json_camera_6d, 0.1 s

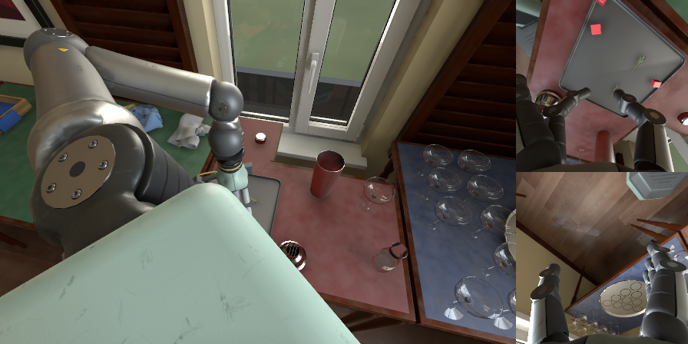R 626 452 155, 0 60 80, -62 -63 47, 126, tips 0 -75 145, 23 74 147, 0 74 147, -23 74 147. L -66 70 696, 0 61 80, -25 -77 59, 33, tips 0 26 145, 23 -102 129, 0 -25 147, -23 -100 131. Base. Head 52 53. Camera 1478, 0 -60 -80
{"right": {"position": [0.626, 0.452, 0.155], "rotation": [-0.787, 0.495, -0.370, -0.618, -0.631, 0.469], "gripper": 0.126, "thumb": [0.000, -0.075, 0.145], "index": [0.023, 0.074, 0.147], "middle": [0.000, 0.074, 0.147], "ring": [-0.023, 0.074, 0.147]}, "left": {"position": [-0.066, 0.070, 0.696], "rotation": [-0.969, 0.200, -0.147, -0.248, -0.770, 0.587], "gripper": 0.033, "thumb": [0.000, 0.026, 0.145], "index": [0.023, -0.102, 0.129], "middle": [0.000, -0.025, 0.147], "ring": [-0.023, -0.100, 0.131]}, "base": [0.000, 0.000, 0.000], "head": [0.905, 0.929]}

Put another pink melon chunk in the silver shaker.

{"right": {"position": [0.627, 0.452, 0.156], "rotation": [-0.787, 0.495, -0.369, -0.617, -0.631, 0.470], "gripper": 0.126, "thumb": [0.000, -0.075, 0.145], "index": [0.023, 0.074, 0.147], "middle": [0.000, 0.074, 0.147], "ring": [-0.023, 0.074, 0.147]}, "left": {"position": [-0.122, 0.102, 0.709], "rotation": [-0.999, 0.029, -0.019, -0.034, -0.795, 0.606], "gripper": 0.034, "thumb": [0.000, 0.027, 0.145], "index": [0.023, -0.103, 0.129], "middle": [0.000, -0.025, 0.147], "ring": [-0.023, -0.103, 0.129]}, "base": [0.000, 0.000, 0.000], "head": [0.905, 0.929]}
